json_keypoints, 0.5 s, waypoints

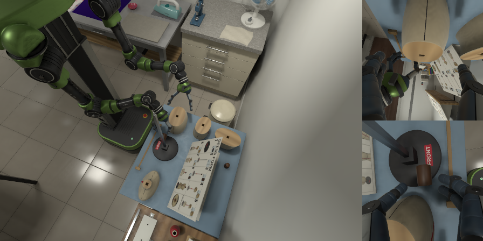R 535 -138 849, 20 -42 -88, -98 -4 -21, 56, tips 0 -37 145, 12 36 146, -12 36 146. L 579 41 912, 8 -74 -67, 99 10 0, 126, tips 0 75 145, 12 -74 146, -12 -74 146. Base. Camera 804 -492 1921, -16 39 -91, 92 39 1
{"right": {"points": [510.8, -87.8, 955.2, 572.3, -136.4, 856.8, 498.3, -139.7, 841.2], "thumb": [0.0, -36.8, 145.2], "index": [11.5, 35.9, 146.4], "middle": [-11.5, 36.0, 146.4]}, "left": {"points": [570.0, 130.3, 991.8, 651.9, 48.7, 912.0, 506.5, 34.0, 911.6], "thumb": [0.0, 74.8, 145.5], "index": [11.5, -73.8, 146.4], "middle": [-11.5, -73.9, 146.4]}, "base": [0.0, 0.0, 0.000]}

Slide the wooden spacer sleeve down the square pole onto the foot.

{"right": {"points": [516.8, -103.5, 904.3, 570.5, -152.5, 804.7, 514.7, -155.9, 792.6], "thumb": [0.0, -24.8, 145.2], "index": [11.5, 23.9, 146.4], "middle": [-11.5, 24.0, 146.4]}, "left": {"points": [570.0, 129.9, 991.6, 651.9, 48.3, 911.8, 506.5, 33.6, 911.3], "thumb": [0.0, 74.4, 145.2], "index": [11.5, -73.2, 146.3], "middle": [-11.5, -73.8, 147.1]}, "base": [0.0, -0.2, 0.000]}
